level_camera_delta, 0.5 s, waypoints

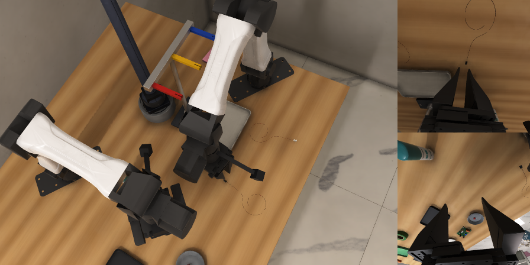R -198 878 216, -2 100 0, 95 2 31, 75. L -42 940 298, 1 100 1, -63 1 -78, 18. Camera 1785, -11 91 40, 99 12 0

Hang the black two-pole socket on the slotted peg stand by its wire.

R500500500500500500500 L494533498500499500500
